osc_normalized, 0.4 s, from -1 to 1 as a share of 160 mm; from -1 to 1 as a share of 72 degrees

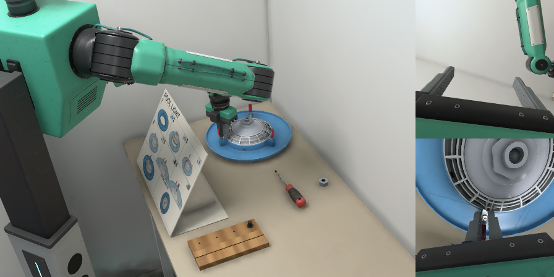R 556 -249 48, 0 -1 -100, -24 -97 1, 13. L 412 -59 407, 57 -78 27, 14 -23 -96, 110. Base. Camera -864 -1083 1202, 69 44 -58, 47 -88 -10

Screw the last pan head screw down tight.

[-0.005, -0.008, 0.000, -0.002, -0.005, -0.328, 0.86, 0.000, 0.000, 0.000, 0.000, 0.000, 0.000, -1.00, 0.000, 0.000, 0.000]
